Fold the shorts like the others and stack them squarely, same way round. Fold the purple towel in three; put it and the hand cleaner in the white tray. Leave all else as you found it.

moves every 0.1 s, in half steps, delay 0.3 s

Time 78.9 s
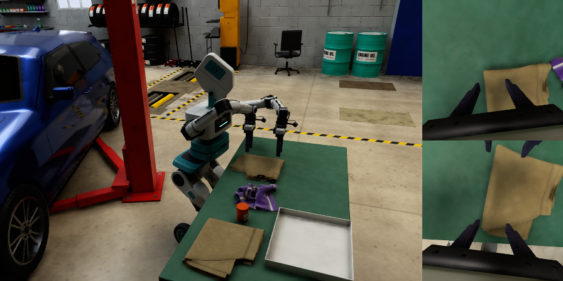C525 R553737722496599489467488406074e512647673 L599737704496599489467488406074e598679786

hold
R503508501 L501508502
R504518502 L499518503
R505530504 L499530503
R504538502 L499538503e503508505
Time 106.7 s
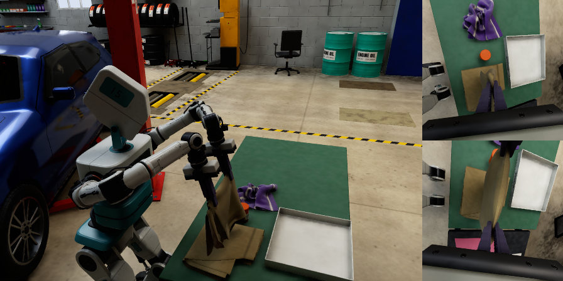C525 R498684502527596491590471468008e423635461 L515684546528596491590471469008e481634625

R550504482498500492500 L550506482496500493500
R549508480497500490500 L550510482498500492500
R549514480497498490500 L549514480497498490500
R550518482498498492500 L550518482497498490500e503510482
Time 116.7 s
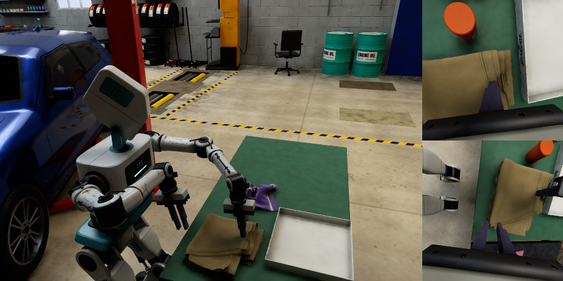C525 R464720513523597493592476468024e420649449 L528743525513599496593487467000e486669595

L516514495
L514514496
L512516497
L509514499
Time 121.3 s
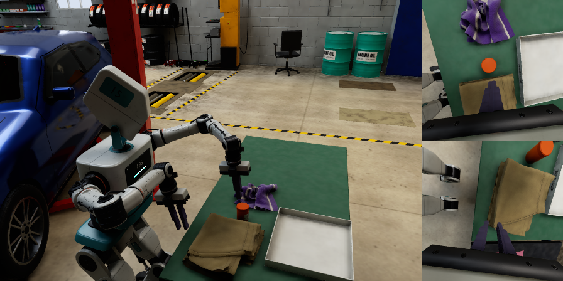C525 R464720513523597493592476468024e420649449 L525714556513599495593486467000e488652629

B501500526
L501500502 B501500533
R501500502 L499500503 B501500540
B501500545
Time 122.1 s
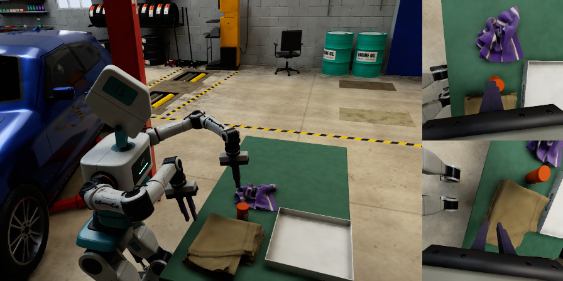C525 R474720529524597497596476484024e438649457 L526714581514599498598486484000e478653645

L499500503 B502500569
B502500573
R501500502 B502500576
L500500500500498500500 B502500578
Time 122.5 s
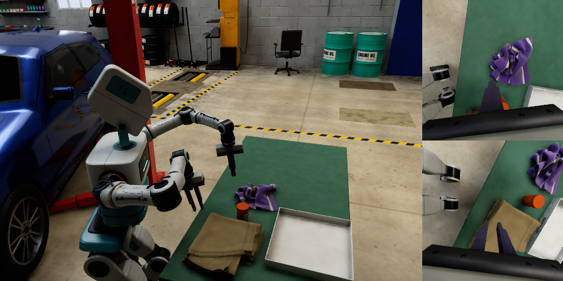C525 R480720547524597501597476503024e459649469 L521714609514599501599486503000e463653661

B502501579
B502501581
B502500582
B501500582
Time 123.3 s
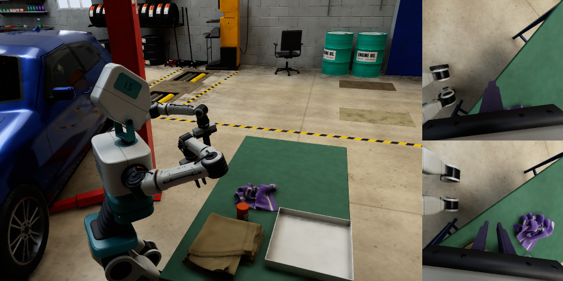C525 R480720596521597513584476549024e499649517 L487714670512599507585486551000e411653689

B502500573
B502500570
B501500566
B501500561
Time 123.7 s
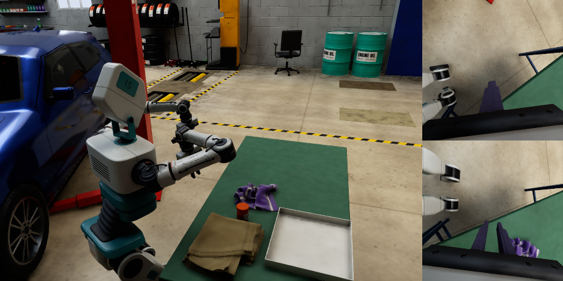C525 R472720619517597517569476568024e508649547 L460714692510599510570486570000e382653692

B501500556
L502500499 B501500551
B501500546
R501500497 B501500540
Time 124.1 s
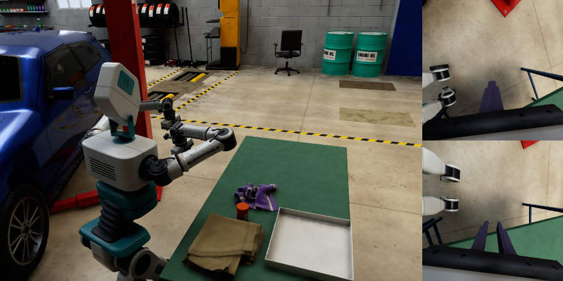C525 R460720636513597520554476580024e511649573 L434714705508599512555486582000e357653689

B501500534
L502500499 B501500527
B501500520
L502500499500502500500 B500500514
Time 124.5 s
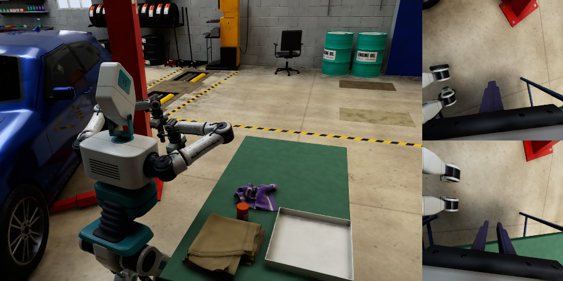C525 R451720645510597522543476587024e509649592 L416714711506599513543486589000e341653684

R502500499 B500500507
B503500502
B510500500
B520500500
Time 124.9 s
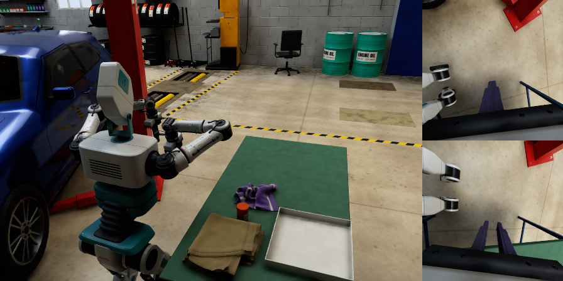C525 R447720649509597523538476589024e508649600 L408714712506599513539486591000e333653681

B530500500
L502502503 B538500500
B546500500
B553500500
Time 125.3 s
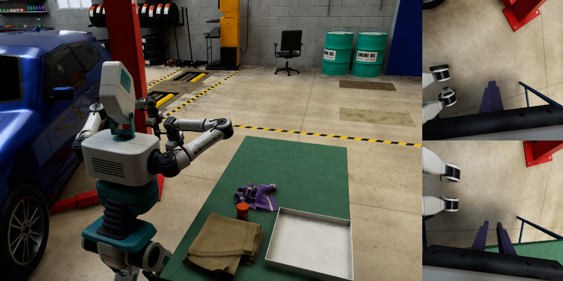C525 R449720653509597523538475589024e510649604 L410714716506599513539486591000e335653685

B558500500
B562500500
B565500500
B566500500
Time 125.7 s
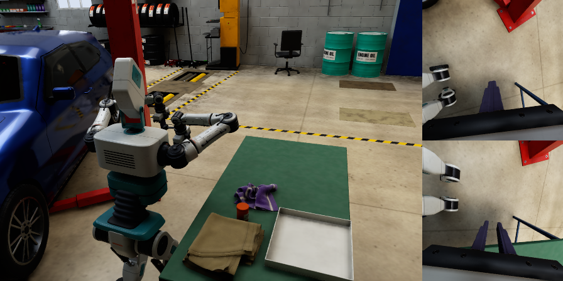C525 R458720675509597523538475589024e517649623 L419714738506599513539486591000e343653703

B566500500
B564500500
B561500500
B556500500
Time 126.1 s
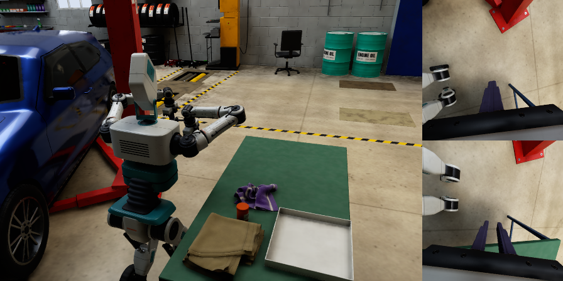C525 R468720698509597523538476589024e529649649 L429714762506599513539486591000e354653730

B550500501
B543500501
B536500500
B527500500
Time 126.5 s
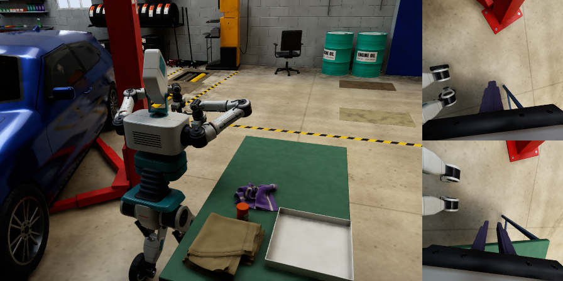C525 R479720726509597522538476589024e539649675 L441714790506599513539486591000e364653755

B517500500
B507500500
B502500497
B500500491
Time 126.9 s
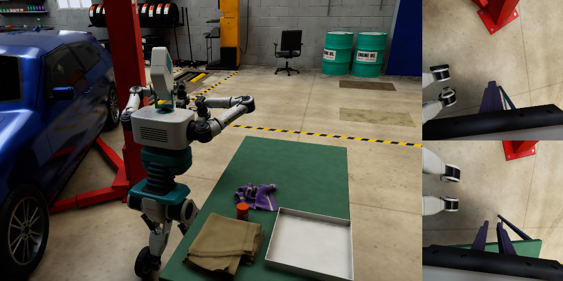C525 R485720740509597522538476589024e546649690 L446714803505599513539486591000e371653770

B502500484
B503500478
B504500471
L502500499 B505500464
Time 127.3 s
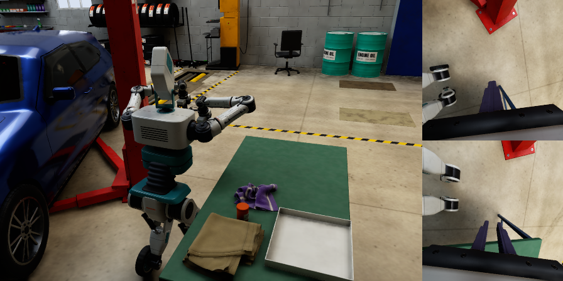C525 R487720740509597522539476589024e547649690 L449714804506599513541486590000e373653773

B506500458
R502500499 B507500453
B507500447
L502500499 B507500442
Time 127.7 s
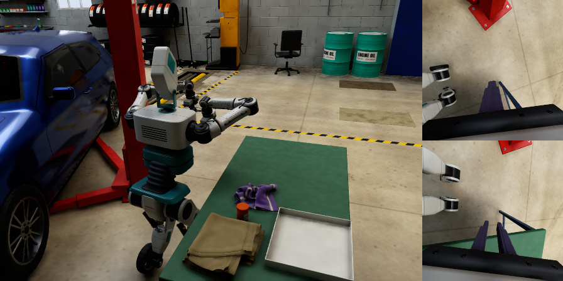C525 R495720735511597522548476584024e549649681 L464714802507599512549486586000e383653778

B508499437
B509499433
B509499429
B509500426
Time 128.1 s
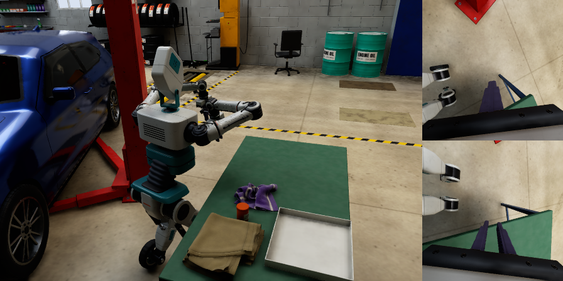C525 R508720725515597519562476575024e552649663 L489714796509599511563486576000e404653786

B510500423
R500500500498502501500 B510499421
B510499420
R501500497 B510499419
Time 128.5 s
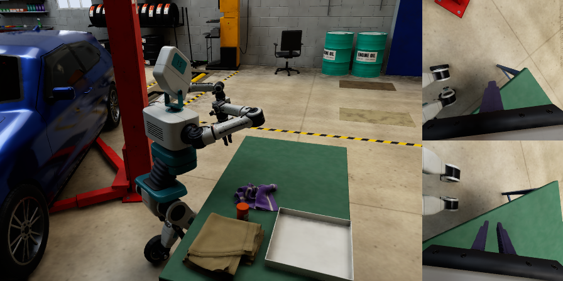C525 R522720708519597516577476559024e551649639 L519714782511599508579486560000e434653791

B510499418
R500500500 B511499418
B511499420
B510500421
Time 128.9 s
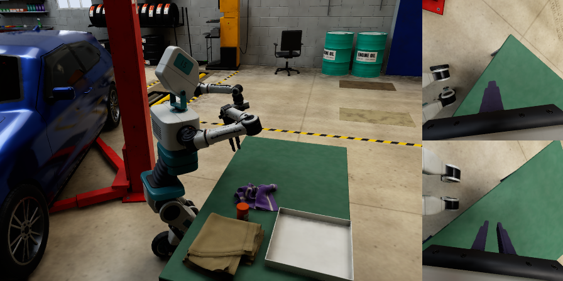C525 R532720686522597510590476537024e544649612 L548714758513599505591486539000e468653788

B509500423
B509499425
B509499429
B509499433
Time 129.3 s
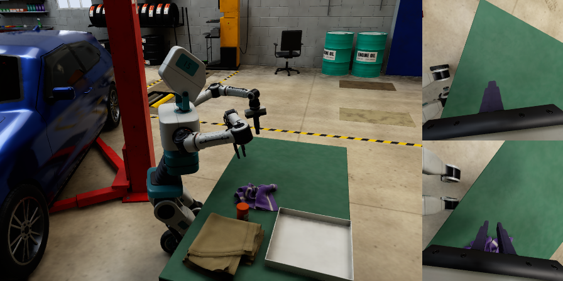C525 R537720662523597504596476514024e530649588 L571714729514599502598486515000e501653778

B508500437
B507500441
B507500446
B507500452
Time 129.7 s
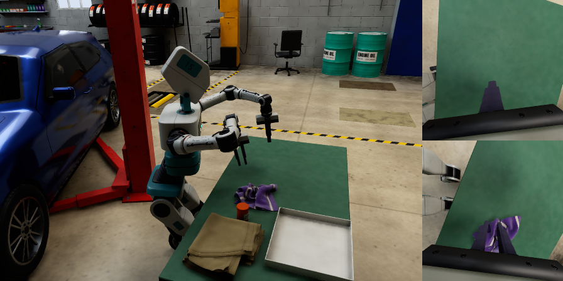C525 R537720641524597499597476493024e512649570 L584714699514599499599486493000e526653761

R501500502 B506500457
L501500502 B504499463
B503499470
B503500477
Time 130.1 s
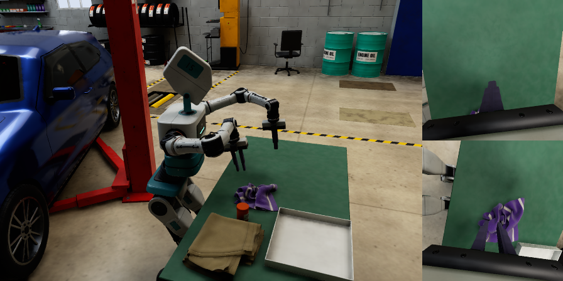C525 R533720626523597495594476477024e497649559 L589714675513599497596486477000e543653745

L499500503 B502500484
R501500502499498498500 B501500491
B502500497
R500500500500500500500 B510500500
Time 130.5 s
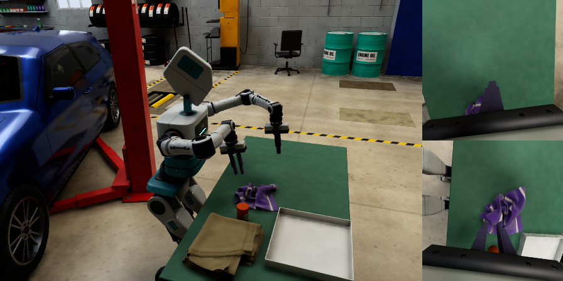C525 R530720618523597493592476469024e487649554 L590714662513599496594486469000e551653735

L503502501 B518500500
B518500500
B509500500
hold
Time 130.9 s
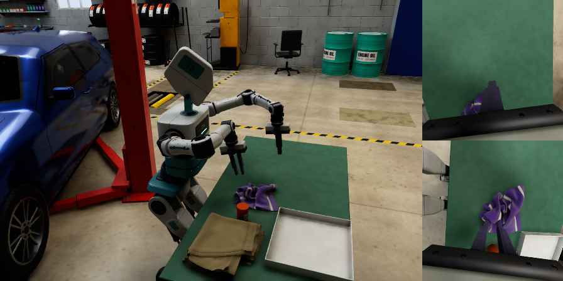C525 R532720617524597493592475469024e487649553 L592713660514599495594486468000e554653733

hold
hold
hold
hold
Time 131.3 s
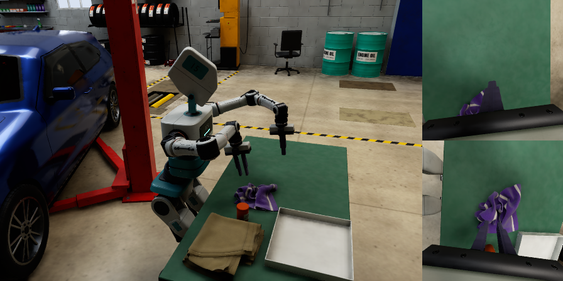C525 R536720616523597493592476469024e492649551 L596714659513599495594486468000e559653731

R502500499500500500503 L499500498500500500510
R511500491501498502500 L496502493501498502507
R524502481500494504507 L492502486501496502513
R537504469501490506500 L486506476500494504500
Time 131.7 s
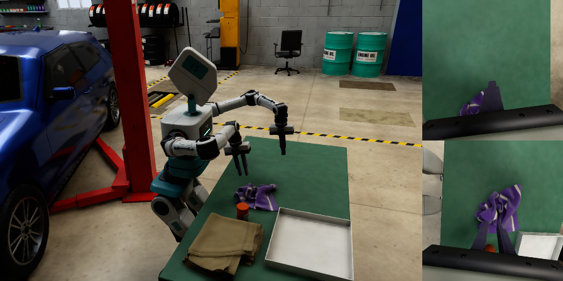C525 R536720616523597493592476469024e492649551 L596714659513599495594486468000e559653732

R548506460501488509505 L482512469501490506514
R555512456502486511500 L478518467502488508500
R556514457502484511505 L478522467502488508530
R553518459502484511500 L478526467502490508500
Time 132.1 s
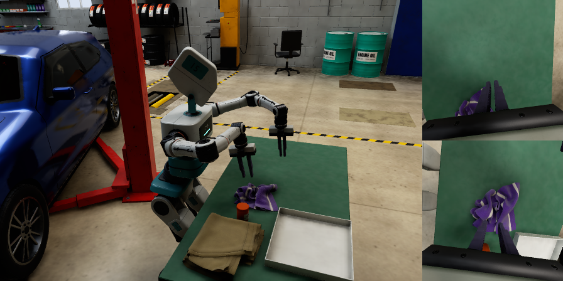C525 R542720611519598495594480474036e491651550 L594715655511599496595489472005e559653728

R549520461502486511505 L479530468501490506510
R546522464502486511500 L483534471501488506500
R544524465501486509500 L481536472501488506504
R543528467501486509500 L481540472501490506500e498512469
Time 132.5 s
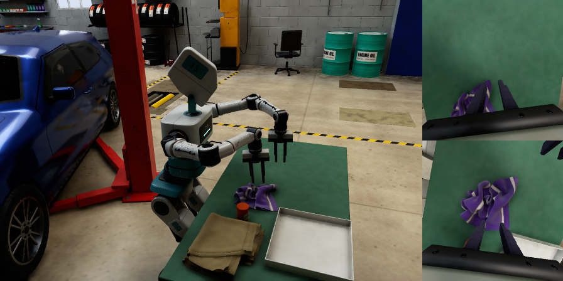C525 R555724601510599498598489485046e493656550 L589720647505600499598495480043e560655720

R542534468500488507500 L482544473501490506500
R540546469500490504500 L482552473500490504500
R538558473500490504503 L483562475499492503500
R527562479499492505500 L487564482499492503500
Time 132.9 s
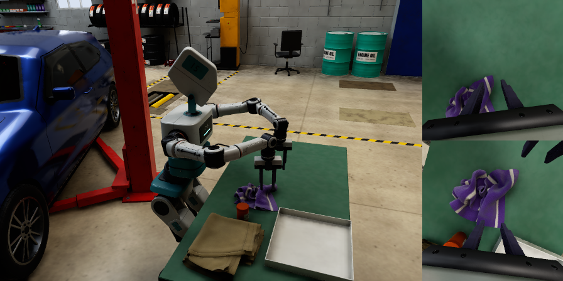C525 R564730594502600500600498495046e499660554 L585729641500600501599500489048e560659712

R518560487499494505500 L491562489499492503500
R508552493 L497554495
R502546499 L499546498
R500538500 L500538500
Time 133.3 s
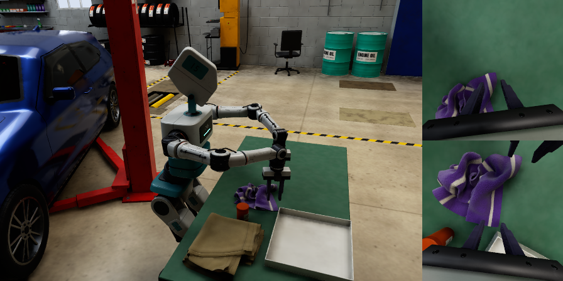C525 R571741589497600500600503502046e504667559 L582741637497600501600503495048e559666707

R500530500e500508500 L500532500e501510497
R500520500e500502500 L500520500
R500512500 L500512500
R500508500500498500497
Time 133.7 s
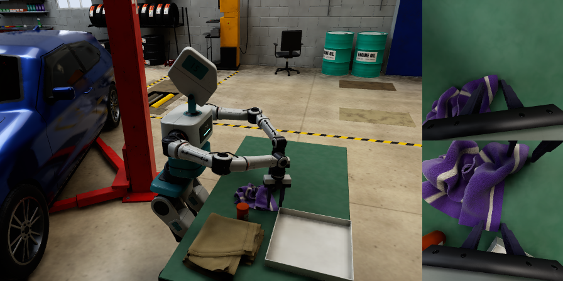C525 R572752588496600500600504503049e506672560 L581751636497600500600503497048e559672706

R500506500500498500508
hold
hold
hold
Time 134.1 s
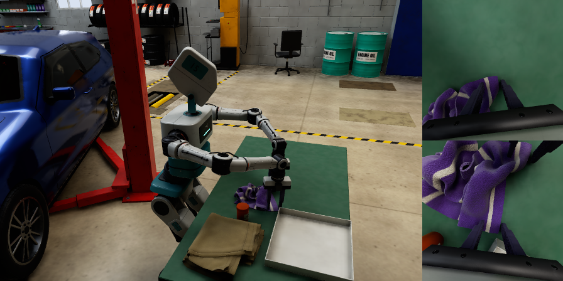C525 R572754588496600500600504504049e506673561 L581754636497600500600503496048e559673705

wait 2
R502506499500500500490 L500504500500500500492
R502504499500500500490
R500504500499500498490
hold
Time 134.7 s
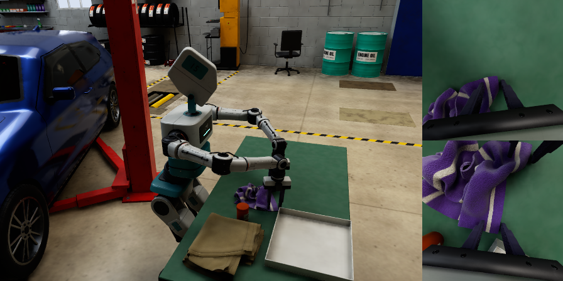C525 R572754588496600500600504504048e506673561 L581754636497600500600503496048e559673705

hold
hold
hold
hold
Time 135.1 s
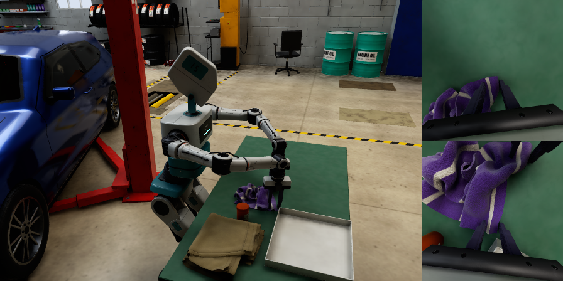C525 R572754588496600500600504504038e506673561 L581754636496600500600504496040e559673705

R502506499500500500503
hold
R500504500500500500497
hold
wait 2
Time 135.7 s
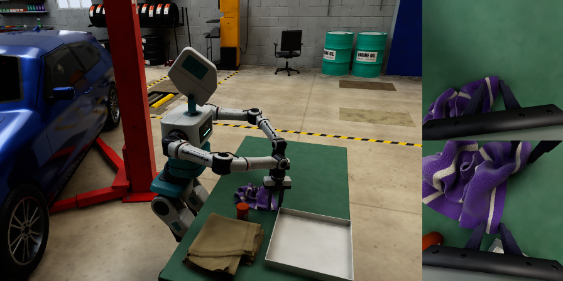C525 R572754588496600500600504504041e507673561 L581754636496600500600504496040e559673706

hold
hold
hold
R502506499499500498503
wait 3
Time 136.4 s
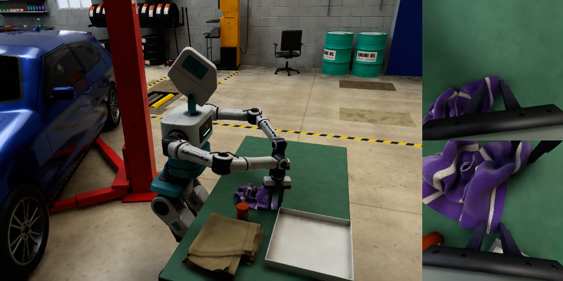C525 R572754588496600500600504504038e507673561 L581754636496600500600504496040e559673706

R500504500502500499503
R499506498500500500497
R499506498
hold
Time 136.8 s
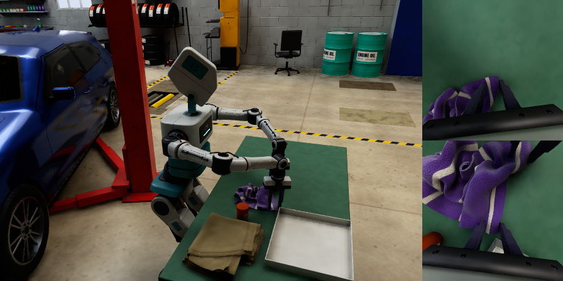C525 R572754588496600500600504504041e506673561 L581754636496600500600504496040e559673706

R499506498500500500508
hold
hold
hold
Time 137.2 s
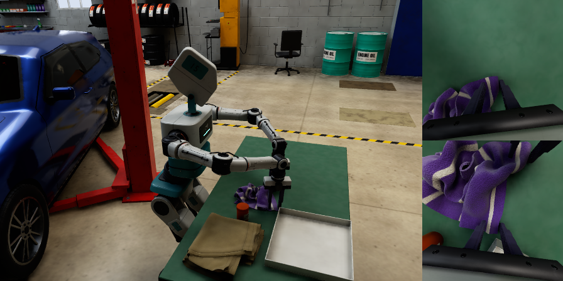C525 R572754588496600500600504504039e506673561 L581754636496600500600504496040e559673706

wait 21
R497504499499500498490 L498504501500500500490
R493504500499500498490 L496504500500500500490
R490506499500500500490 L492504502502500499490
R490506499 L489504502
R490506499500500500490 L491504501500500500490
